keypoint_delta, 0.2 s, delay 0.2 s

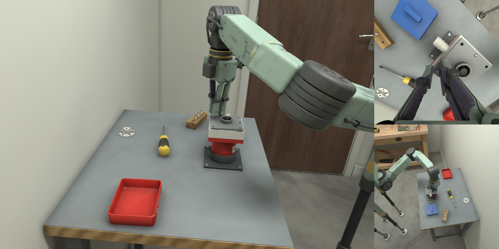R 96 331 812, -1 100 0, 56 0 -83, 15. Base. Camera 473, 2 43 90, 100 -4 0

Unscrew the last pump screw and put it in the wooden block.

R500501494532499503470499495 B500500500
